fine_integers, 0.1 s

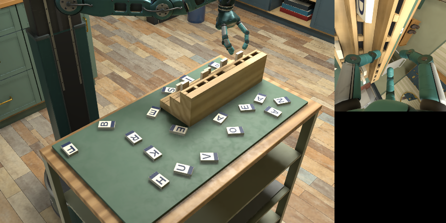R 506 469 1052, 67 -18 -72, 71 -13 69, 51, tips 0 -34 152, 29 17 153, -29 17 152. Base. Camera 1337 -547 1776, -60 49 -63, 63 78 0
50584,46930,105206,19039,15517,5806,5065,0,-3405,15247,2865,1654,15275,-2922,1687,15217,0,0,0

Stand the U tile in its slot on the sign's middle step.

55118,42331,106065,20125,15409,4861,5043,0,-3395,15244,2888,1652,15275,-2940,1682,15211,-25,0,2
